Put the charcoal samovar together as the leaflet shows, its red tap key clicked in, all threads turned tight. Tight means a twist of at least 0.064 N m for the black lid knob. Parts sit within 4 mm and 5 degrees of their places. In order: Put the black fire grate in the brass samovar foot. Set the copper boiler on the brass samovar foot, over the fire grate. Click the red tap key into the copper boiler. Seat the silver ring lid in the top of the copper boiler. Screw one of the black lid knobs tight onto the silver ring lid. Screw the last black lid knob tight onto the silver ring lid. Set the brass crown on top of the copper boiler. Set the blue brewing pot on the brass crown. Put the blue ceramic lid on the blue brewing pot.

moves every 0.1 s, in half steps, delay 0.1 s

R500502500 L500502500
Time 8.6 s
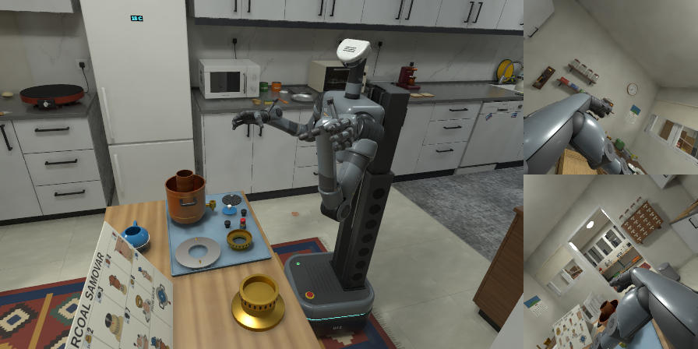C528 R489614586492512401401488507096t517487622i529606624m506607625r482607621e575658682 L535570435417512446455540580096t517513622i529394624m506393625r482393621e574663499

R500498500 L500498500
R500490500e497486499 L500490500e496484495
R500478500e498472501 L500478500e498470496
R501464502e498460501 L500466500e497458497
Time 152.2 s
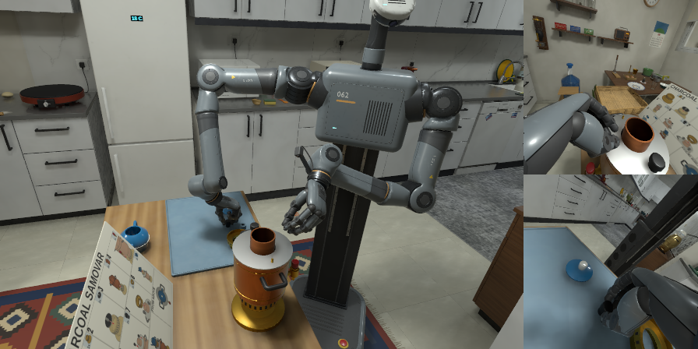C528 R475685503501600500588499548015t517532623i525566625m506561623r487540560e459557523 L521625419433571478469500595005t516464624i524443624m506443625r487459566e626629467

R445438448t500501500r500501501
R447436429500496500500t500504499i500496499m500499500e503474486
R460434419500494500500t501508498i500494499m500497499
R477432412500494500500t501512496i499493498m500496498r500500499
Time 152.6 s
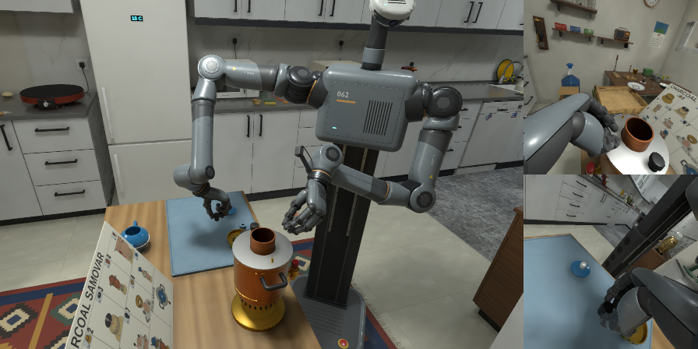C528 R464670492501600500587499550018t517530624i525566624m506564624r487542559e459551524 L521624419433571478469500595005t516464624i524443624m506443625r487459566e626629467

R487432410500496500500t501510497r500501498
R496434410500494500500t501510497i499492498m500497499
R502436410500494500500t502511497i499491497
R507436410500494500500t502513496i499490497m500496499r500500499e507486451
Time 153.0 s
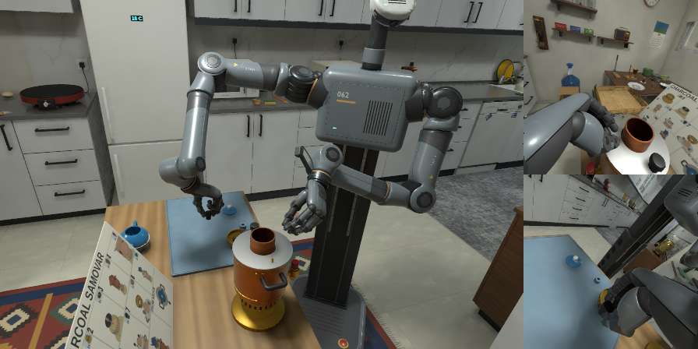C528 R461655473501600500584499554015t517532623i525566625m506561623r486543557e460549517 L521624419433571478469500595005t516464624i524443624m506443625r487459566e626629467

R511438410500494500500
R515438409500494500500t502512497i499491498m500497499
R520442411500494500500t502511497
R524442409500492500500t502510497m500498499
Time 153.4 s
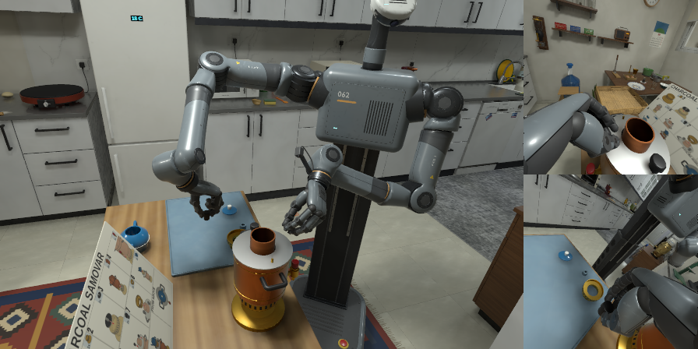C528 R463643455501600500582499557014t517532623i525565624m506561623r486543557e462547507 L521625418433571478469500595005t516464624i524443624m506443625r487459566e626629467

R528446414500492500500t502508498i499493498
R530446415498494501500t502506499i499494499m500499500e530494428
R534448418498494501500t501505499i500495499m500501500e539492420
R537450420497494499500t501504499m500501501e548496409
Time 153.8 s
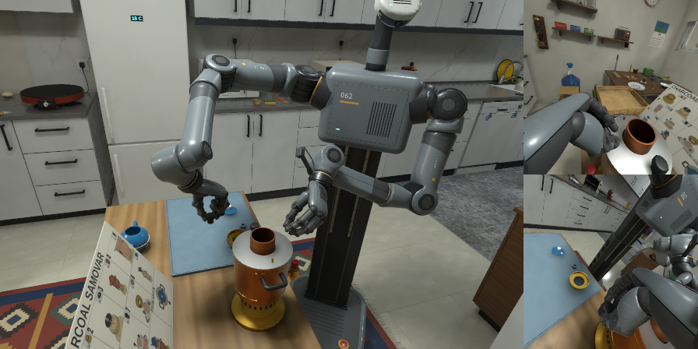C528 R470629431501600501578499562015t517531623i525565625m506561623r486543557e466547494 L522625418433571478469499595005t516464624i524443624m506443625r487459566e625629467

R542454425497494499500t501503500i500496499m500501501r500499501
R547456427497494499500t501502500m500501501r500499502
R557462425498494501500t500501500i500497499m500501500r500499503
R572476425500494500500m500501500r500499504
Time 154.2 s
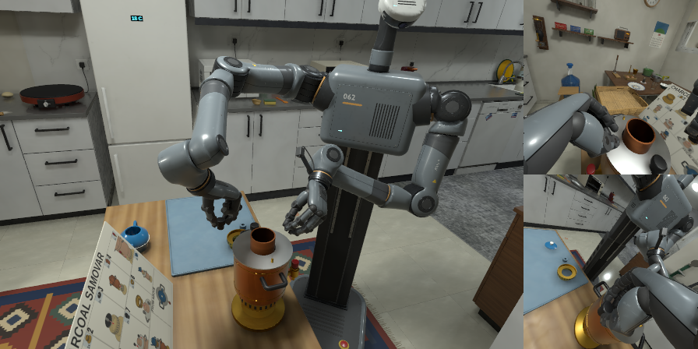C528 R480618412501600500575499566017t517530624i525565625m506562624r487542557e474546480 L521624419433571478469500595005t516464624i524443624m506443625r487459566e624629467

R586486427500494500500i500498499m500501500r500499504e608522398
R592504445500496500500e606522412
R592518466498496501500m500501500r500500502e592524431
R576532493498496501500i500498500r500500502e571528452
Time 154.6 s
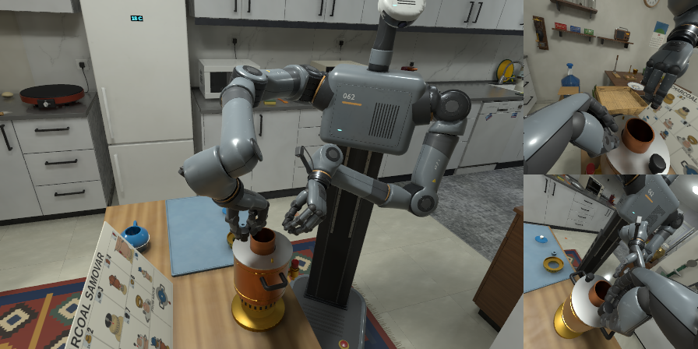C528 R494614397502600501573498568018t517530624i525565625m506563624r487541562e488548465 L521624419433571478469500595005t516464624i524443624m506443625r487459566e624628467

R557536510t501503499i500497500r500500501e553524466
R535536515t501505499m500499500
R518530512497500499500t501504499r500500498
R508518508i500496499
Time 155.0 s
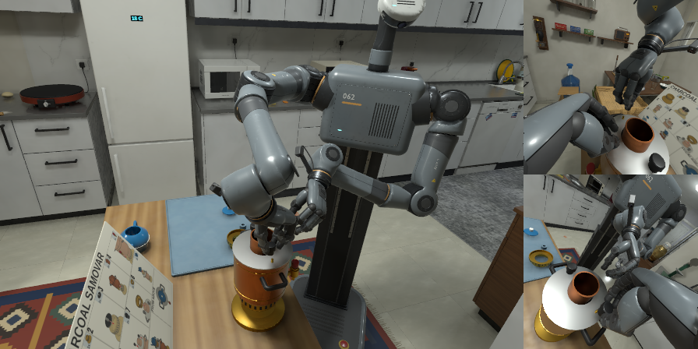C528 R511622395501600501571499570018t517530624i525565625m506564624r487541563e492551462 L521624419433571478469500595005t516464624i524443624m506443625r487459566e624628467

Rt500503499
R498500510t500502500i500497499
Rr500500501
hold
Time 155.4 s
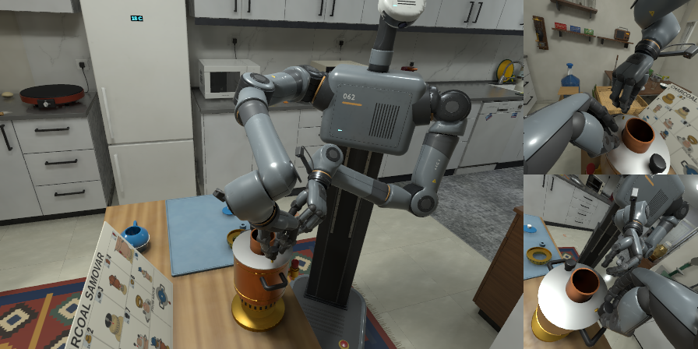C528 R512624394501600500572499570017t517530624i525565625m506563624r487541562e491552463 L521624419433571478469500595005t516464624i524443624m506443625r487459566e624628467

Rt501502499r500500502
Rm500501500
R500502511502500499500 L496506502e520498485
R499504513501500497500r500500501 L492508501e523496477
